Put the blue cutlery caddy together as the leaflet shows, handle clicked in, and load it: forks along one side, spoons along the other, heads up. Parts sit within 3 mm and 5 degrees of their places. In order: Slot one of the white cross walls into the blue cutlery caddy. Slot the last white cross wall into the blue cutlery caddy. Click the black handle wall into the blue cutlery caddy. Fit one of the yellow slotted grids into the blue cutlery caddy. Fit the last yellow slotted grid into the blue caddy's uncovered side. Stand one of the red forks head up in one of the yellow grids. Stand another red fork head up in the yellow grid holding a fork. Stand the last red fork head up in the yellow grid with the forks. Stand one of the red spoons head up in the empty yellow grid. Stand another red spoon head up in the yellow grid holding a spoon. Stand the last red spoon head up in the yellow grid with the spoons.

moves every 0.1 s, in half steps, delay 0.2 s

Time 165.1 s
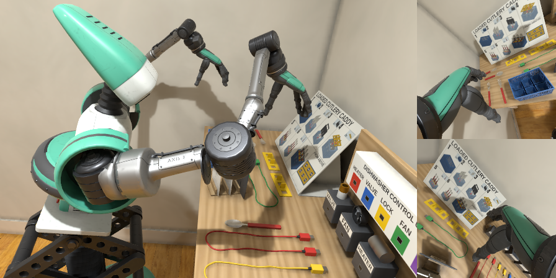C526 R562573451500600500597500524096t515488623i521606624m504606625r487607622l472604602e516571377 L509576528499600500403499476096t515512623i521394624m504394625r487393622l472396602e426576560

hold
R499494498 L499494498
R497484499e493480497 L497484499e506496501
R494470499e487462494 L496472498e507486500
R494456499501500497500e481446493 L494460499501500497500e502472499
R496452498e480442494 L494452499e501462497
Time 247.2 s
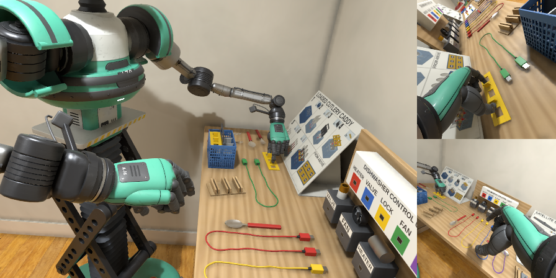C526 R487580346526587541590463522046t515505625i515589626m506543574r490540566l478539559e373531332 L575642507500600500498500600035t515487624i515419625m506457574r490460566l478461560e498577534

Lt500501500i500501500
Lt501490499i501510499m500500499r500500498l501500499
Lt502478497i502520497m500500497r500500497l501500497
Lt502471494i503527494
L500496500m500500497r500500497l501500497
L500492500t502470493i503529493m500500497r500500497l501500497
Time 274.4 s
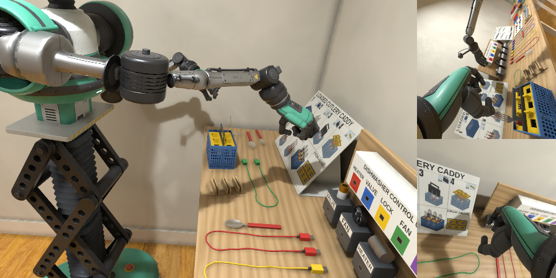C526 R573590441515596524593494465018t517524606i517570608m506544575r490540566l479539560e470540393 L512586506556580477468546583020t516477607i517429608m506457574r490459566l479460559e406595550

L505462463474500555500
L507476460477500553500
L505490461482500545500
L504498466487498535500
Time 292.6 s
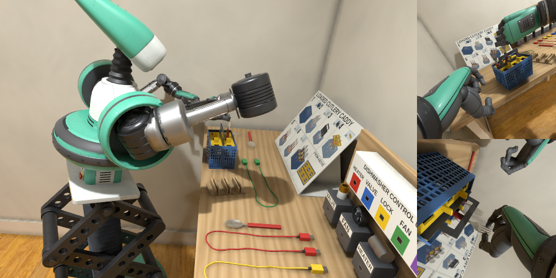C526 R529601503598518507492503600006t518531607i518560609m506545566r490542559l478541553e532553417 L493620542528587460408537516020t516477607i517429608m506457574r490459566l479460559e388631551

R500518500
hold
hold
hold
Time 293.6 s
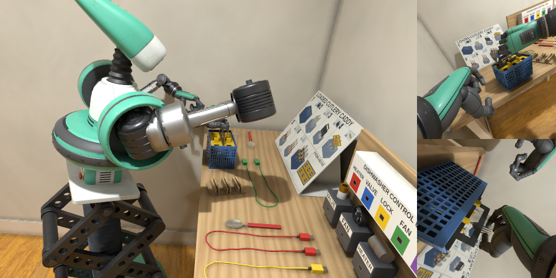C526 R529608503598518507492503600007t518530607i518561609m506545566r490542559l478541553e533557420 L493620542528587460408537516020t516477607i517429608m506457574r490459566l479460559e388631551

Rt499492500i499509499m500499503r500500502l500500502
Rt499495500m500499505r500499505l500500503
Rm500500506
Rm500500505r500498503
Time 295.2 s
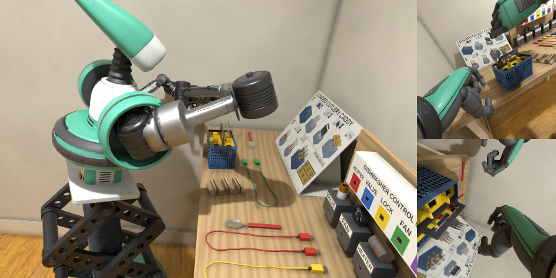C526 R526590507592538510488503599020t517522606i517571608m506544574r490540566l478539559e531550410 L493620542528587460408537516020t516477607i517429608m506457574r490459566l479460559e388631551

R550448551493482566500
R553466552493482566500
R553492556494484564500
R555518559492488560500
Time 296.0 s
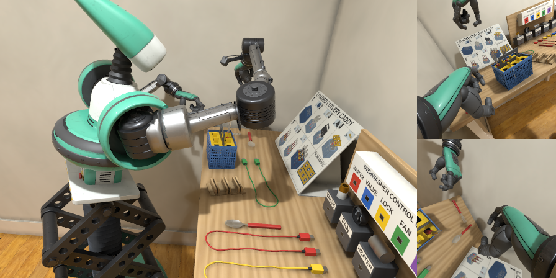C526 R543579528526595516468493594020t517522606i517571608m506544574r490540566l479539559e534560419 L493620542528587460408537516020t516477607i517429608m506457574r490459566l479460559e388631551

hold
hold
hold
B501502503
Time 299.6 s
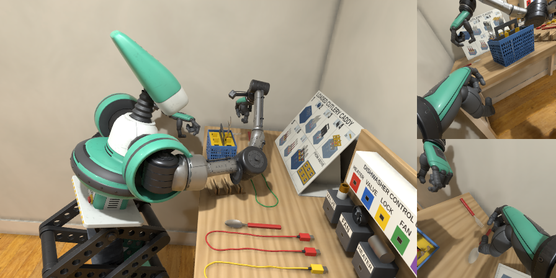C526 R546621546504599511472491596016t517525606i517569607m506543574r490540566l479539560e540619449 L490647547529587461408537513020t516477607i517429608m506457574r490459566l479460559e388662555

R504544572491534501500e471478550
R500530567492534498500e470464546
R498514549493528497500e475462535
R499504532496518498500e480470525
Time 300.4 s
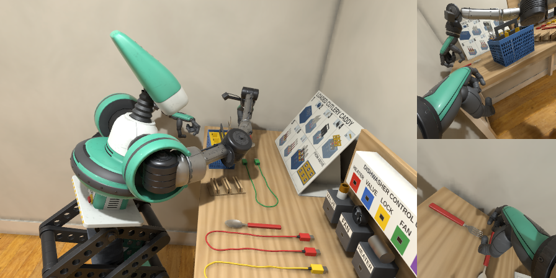C526 R548636567500600500506500600017t517524606i517570608m506544575r490540566l479539560e530612465 L490647547529587461408537514020t516477607i517429608m506457574r490459566l479460559e388662555

R500500500
hold
Re502492499
Re506478494
R500498500e508466490
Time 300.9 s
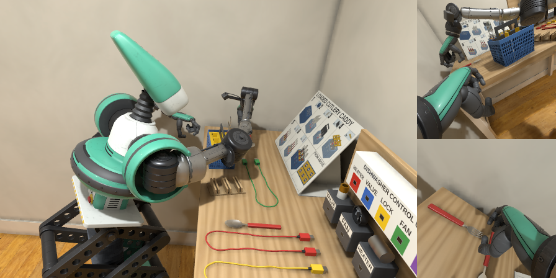C526 R548636567500600500506500600017t517524606i517570608m506544575r490540566l479539560e530612465 L490647547529587461408537513020t516477607i517429608m506457574r490459566l479460559e388662555

Re507462488
Re505462490
Re502462492
Re500462493
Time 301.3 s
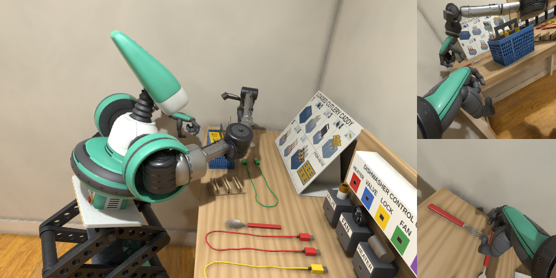C526 R548636567500600500506500600017t517524606i517570608m506544575r490540566l479539560e532606463 L490647547529587461408537513020t516477607i517429608m506457574r490459566l479460559e387662555

Re498464497
R502500499
hold
hold
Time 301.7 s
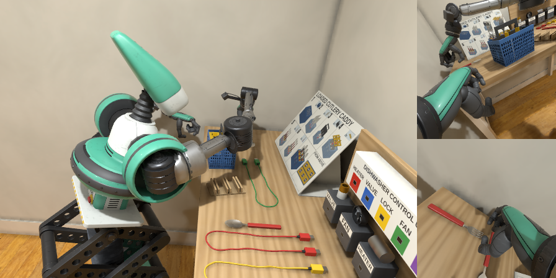C526 R548636567500600500506500600017t517524606i517570608m506544575r490540566l479539560e532599462 L490647547529587461408537513020t516477607i517429608m506457574r490459566l479460559e388663555

hold
R499510498
R501520497500498500500
R501534497
R501540497
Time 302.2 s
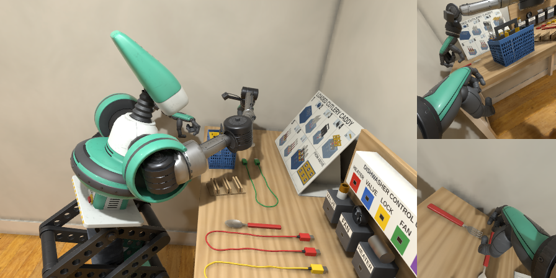C526 R548636567500600500506500600017t517524606i517570608m506544575r490540566l479539560e532598461 L490647547529587461408537513020t516477607i517429608m506457574r490459566l479460559e388663555

R499542498
R502534499
R500526500
R499518498
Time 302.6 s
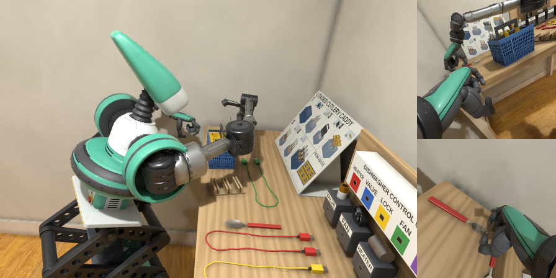C526 R548644566500600500505500600017t517524606i517570608m506544575r490540566l479539560e533602460 L490647547529587461408537513020t516477607i517429608m506457574r490459566l479460559e388663555

Re501498497
hold
hold
hold
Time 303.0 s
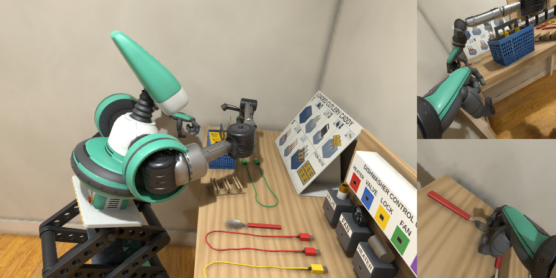C526 R548648566500600500506500600017t517524606i517570608m506544575r490540566l479539560e534604460 L490647547529587461408537513020t516477607i517429608m506457574r490459566l479460559e388662555

R500500500
hold
hold
R498498501
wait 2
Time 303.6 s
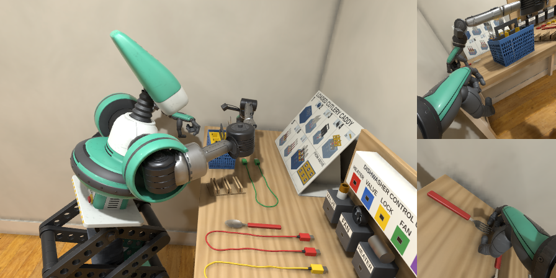C526 R548648566500600500506500600017t517524606i517570608m506544575r490540566l479539560e534603460 L490647547529587461408537513020t516477607i517429608m506457574r490459566l479460559e387662554

hold
R500502500
R500504500
hold
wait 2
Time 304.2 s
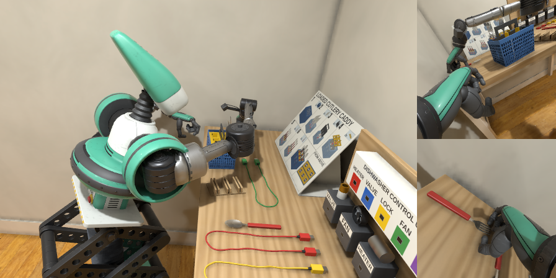C526 R548648567500600500506500600017t517524606i517570608m506544575r490540566l479539560e533604460 L490647547529587461408537513020t516477607i517429608m506457574r490459566l479460559e387662555

R499502498
R499504498
hold
R500504500
hold
Ri500500501
Rt501503500i500498501
Rt501505500i500496501
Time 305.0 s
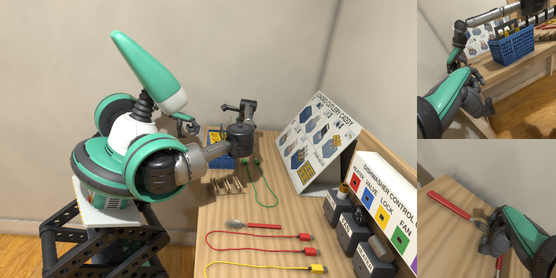C526 R548649567500600500506500600017t517524606i517570607m506544575r490540566l479539560e534604460 L490647547529587461408537513020t516477607i517429608m506457574r490459566l479460559e387662554

hold
Ri500496501
Ri501496501
Rt500501500i501496500
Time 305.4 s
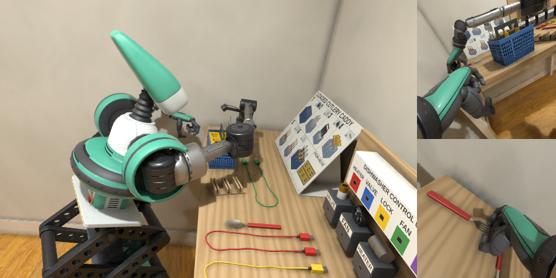C526 R548649567500600500506500600011t518528606i517567607m506544575r490540566l479539560e534604460 L490647547529587461408537513020t516477607i517429608m506457574r490459566l479460559e387662554

Rt500502500i501495500
Rt500503500
Rt500501500i500501500
Rt500503499i500497499m500500499r500500499l500500499
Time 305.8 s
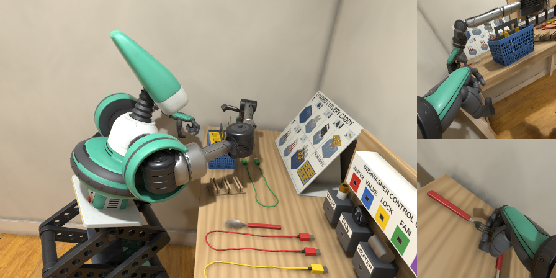C526 R548649567500600500506500600008t518530606i518562607m506544575r490540566l479539560e534604460 L490647547529587461408537513020t516477607i517429608m506457574r490459566l479460559e387662554

Rt501507497i501493497m500500497r500500497l500500497
Rt501510495i502489495l501500497
Rm500500497r500500497
R499496498t501511496i502490496m500500497r500500497l501501497
R499488498i501490496m500500497
R500474500m500500497r500500497l500500498
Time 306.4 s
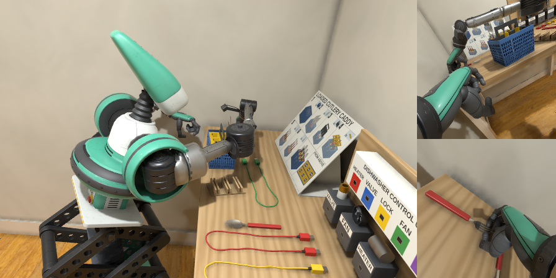C526 R548649567500600500506500600005t518532605i519561606m506544572r490540563l479539557e534604460 L490647547529587461408537513020t516477607i517429608m506457574r490459566l479460559e387662555

R500462500t501511495m500500497r500500497l500500498
R500448500
R500442500m500500497r500501497l500501498
R500450500
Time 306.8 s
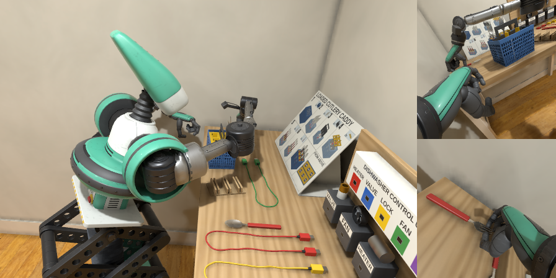C526 R548645566500600500506500600004t517532606i518561607m506544568r491540560l479540554e533602460 L490647547529587461408537513020t516477607i517429608m506457574r490459566l479460559e387662555

R497464499m500500497l500501498
R499480498m500501498r499501499
hold
R500498500
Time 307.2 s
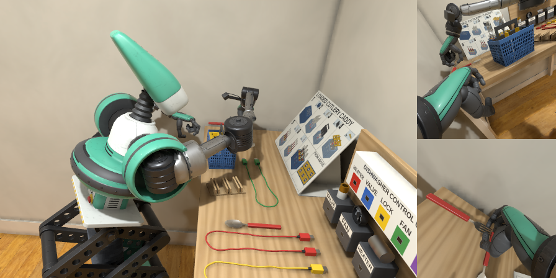C526 R548635566500600500505500600004t517533606i518561607m506544565r491541557l479541552e532598461 L490647547529587461408537514020t516477607i517429608m506457574r490459566l479460559e387662555

Rr500502499l500501500
R499498498502498499500e502490496
R495486492503496493500e509480480
R489472479504494483500e518472462
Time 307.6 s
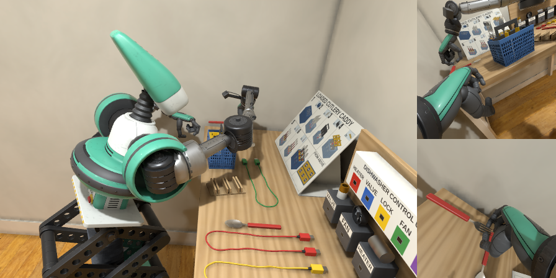C526 R548634566500600500505500600005t517533606i518561607m506545563r490542556l478541551e531598461 L490647547529587461408537513020t516477607i517429608m506457574r490459566l479460559e387662555

R478450462508488468500
R470432443510482457500
R468422433512482452500
R472428432510484453500
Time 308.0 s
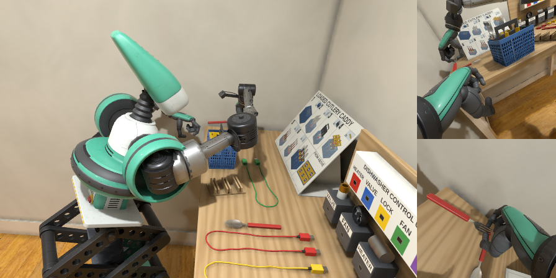C526 R546629563512599503500497600005t517533606i518561607m506545563r490543556l478542551e535592454 L490647547529587461408537513020t516477607i517429608m506457574r490459566l479460559e388663555

R481446445508488461500
R488464463504490473500
R494482483e497482481
hold
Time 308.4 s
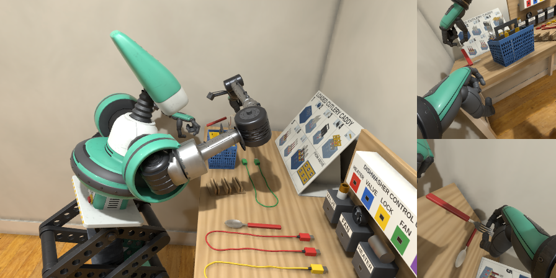C526 R542614550542590514487491599005t517533606i518561607m506545563r490543556l478542551e538581437 L490647547529587461408537513020t516477607i517429608m506457574r490459566l479460559e388662555

hold
hold
R499498498500500500500
R498488497e507512503 L499488498e499492498
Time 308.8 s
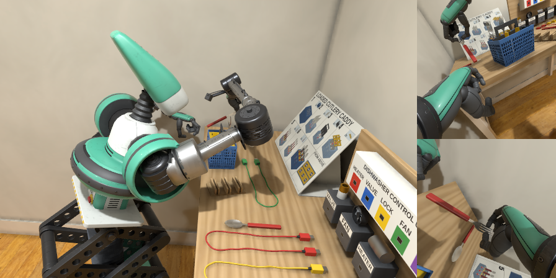C526 R542612548546587515484491598005t517533606i518561607m506545563r490543556l478542551e538579435 L490647547529587461408537513020t516477607i517429608m506457574r490459566l479460559e388663555

R496472498501500497500e509516506 L497474499501500497500e498476497
R496456498e504510507 L497458499e495458496
R496446498e497500509 L496448498e494448499
R497440499e492492510 L499440498e498442504
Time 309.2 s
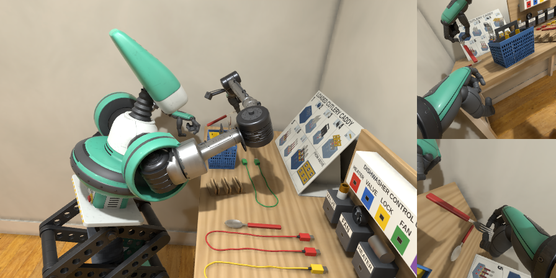C526 R541609548547587515484491598005t517533606i518561607m506545563r490543556l478542551e539581435 L490644547530587461408537514020t516477607i517429608m506457574r490459566l479460559e388661555

R499448498500500500500e489488509 L499446498e497444502
R500454500e489482505 L500454500e494448499
R500460500e488478503 L500458500e495450496
R500460500e486476504 L500458500e495450496
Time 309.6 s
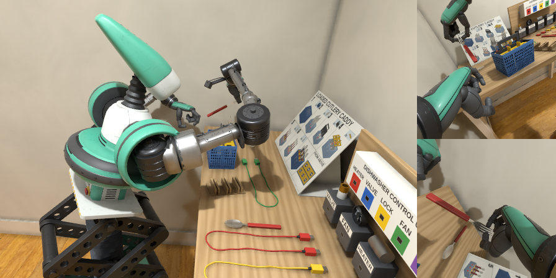C526 R541597547547587516484491598005t517533606i518561607m506545563r490543556l478542551e538579437 L489633547530587462408538514020t516477607i517429608m506457574r490459566l479460559e387649555

R500460500e486476504 L500460500e495450496
R503460501e484478505 L500460500e493450497
R501460502e484478505 L500460500e494450499
R501464502e484480505 L500462500e496452498
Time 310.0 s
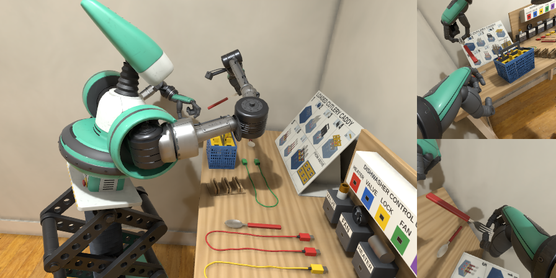C526 R541589547548587516484491598005t517533606i518561607m506545563r490543556l478542551e535575438 L489624547530587461408538514020t516477607i517429608m506457574r490459566l479460559e386639554

R500466500e486486507 L500462500e496452498
R503470501e484490508 L503466501e495452496
R503480501e485498510 L503478501498500501500e494458494
R503494501499500503500e489512509
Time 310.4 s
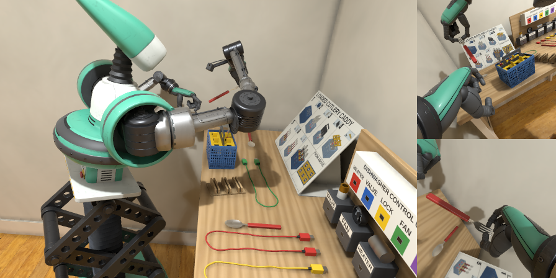C526 R541581548547587516484491598005t517533606i518561607m506545563r490543556l478542551e532571439 L489616547530587461408538514020t516477607i517429608m506457574r490459566l479460559e385629554

L500502500
R501504502
hold
hold
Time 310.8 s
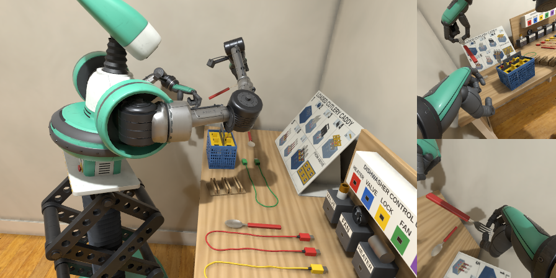C526 R541580548546587515484491598005t517533606i518561607m506545563r490543556l478542551e530572441 L489614547530587461408537513020t516477607i517429608m506457574r490459566l479460559e384624553

B499500499
B495495488
B487487470
B480480454
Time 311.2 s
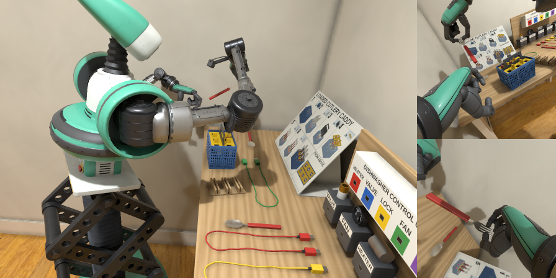C526 R542579548546587515485491598005t517533606i518561607m506545563r490543556l478542551e530572441 L490614547530587461408537513020t516477607i517429608m506457574r490459566l479460559e384624553

L498492487503500501500 B477478450
B481481458
B489489475
L500504512
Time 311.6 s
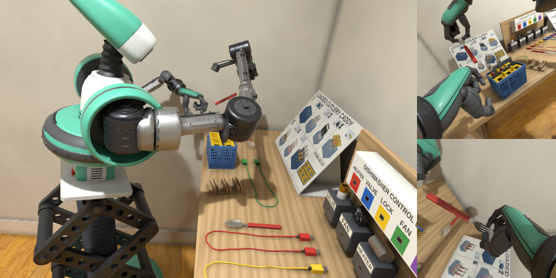C526 R549579525548587510495491599005t517533606i518561607m506545563r490543556l478542551e525572420 L497614530525587458410537523020t516477607i517429608m506457574r490459566l479460559e392624548

hold
hold
hold
hold
